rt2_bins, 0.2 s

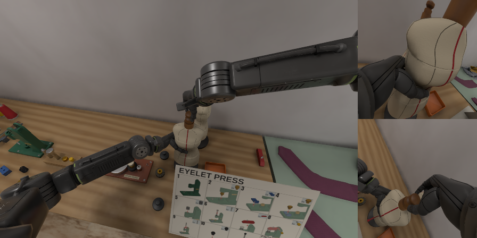R 484 -1 368, 2 -1 -100, 91 41 2, 21, tips 14 15 105, 13 59 106, 5 38 59, -9 35 52, -18 34 46. L 482 0 184, -15 -87 -47, -99 17 0, 58, tips 13 -7 105, 18 -81 107, 3 -74 106, -11 -76 103, -23 -76 91. Base. Camera 133 7 709, 69 5 -73, 8 -100 0

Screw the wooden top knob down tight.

0 128 128 128 128 128 128 204 119 132 128 137 124 128 128 128 128 128 128 128 128 128 128 128 128 128 128 128 128 120 128 128 128 128 128 128 128 128 128 128 128 128 128 128 128 128 128 128
